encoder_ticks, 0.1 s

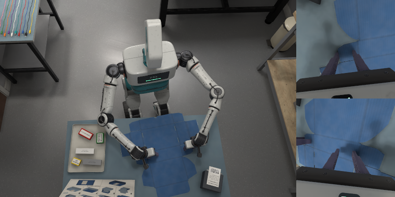R joints 66 23 -56 67 80 -87 36, 576 -88 27, 1 41 -91, -1 -91 -41, 49. L joints 92 26 -102 66 100 -77 38, 578 166 16, 0 -9 -100, -1 -100 9, 52. Torso joints 292. Base. Camera 813 -216 1654, -37 11 -92, 22 98 2
2804,2311,1405,2810,2960,1056,2462,49,3093,2346,883,2798,3191,1173,2477,52,292,0,0,2048

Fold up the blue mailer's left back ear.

2793,2310,1405,2800,2960,1068,2449,50,3100,2343,894,2797,3202,1166,2476,51,291,0,0,2048
